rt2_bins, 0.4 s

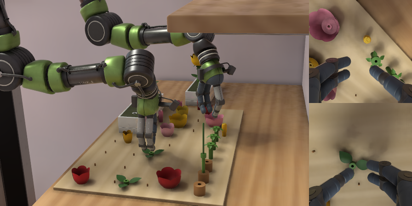R 484 -136 56, 0 -3 -100, 0 -100 3, 21, tips 0 -20 146, 12 18 146, -12 18 146. L 628 36 97, -1 0 -100, 62 -78 -1, 30, tips 0 23 145, 12 -24 147, -12 -24 146. Base. Camera 797 -1203 546, -25 91 -32, 97 25 -4

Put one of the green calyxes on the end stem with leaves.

0 128 128 128 128 128 128 213 128 128 128 128 128 128 128 128 128 139 112 120 129 129 122 195 128 128 128 128 128 128 128 128 128 128 128 128
